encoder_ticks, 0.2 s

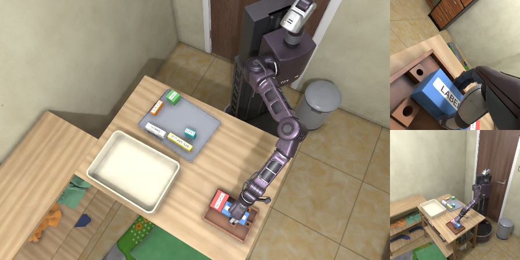R joints 99 -1 127 75 -118 -17 -10, 541 -474 862, -15 -16 -98, 60 -80 4, 49, tips 12 7 104, 20 69 105, 5 69 105, -9 36 47, -19 35 42. Torso joints 622. Base. Camera 624 -607 2148, -37 9 -92, 39 92 -7
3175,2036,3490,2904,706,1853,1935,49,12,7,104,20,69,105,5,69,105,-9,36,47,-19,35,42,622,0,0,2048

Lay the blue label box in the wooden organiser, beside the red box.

3155,2040,3492,2890,713,1859,1941,35,13,23,103,19,61,104,5,61,103,-9,36,46,-18,35,42,622,0,0,2048
